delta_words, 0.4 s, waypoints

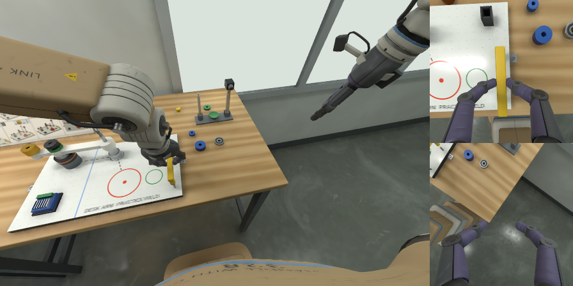R 270 243 325, -21 95 21, 71 0 71, 52, tips 0 -34 146, 0 34 146. L -144 421 284, -6 96 29, 98 0 21, 12, tips 0 15 146, 0 -14 146. Base. Head -13 49. Camera 1322, 0 75 66, 100 0 0

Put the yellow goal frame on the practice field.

R right 0t500500500i500500500 L right 1 down 13 near 1 tipnear 1 close 12t500484493i500523489 B500500500
